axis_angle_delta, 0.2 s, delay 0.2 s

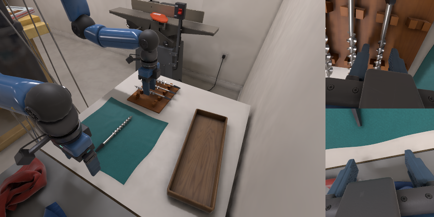R 495 -170 879, 0 0 -100, 100 -1 0, 88. L 454 237 859, 0 0 -100, 1 -100 0, 38. Base. Camera 797 -277 1323, -34 65 -69, 87 50 4

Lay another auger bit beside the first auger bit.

right position: 0.0 0.0 0.0; rotation: 0.10 -0.24 -0.97 0.1
left position: 0.0 0.0 -0.3; rotation: 0.01 -1.00 -0.09 0.1; gripper: 0.0
base: 0.0 0.0 0.0
